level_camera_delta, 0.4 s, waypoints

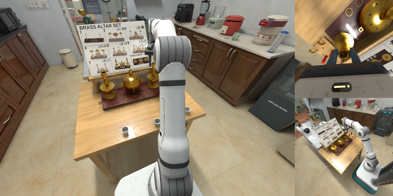R 43 357 700, 0 100 0, -97 0 25, 39. Base. Head -23 43. Camera 550, 0 68 73, 100 0 0

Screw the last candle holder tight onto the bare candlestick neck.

R500499500500488500461 B500500500
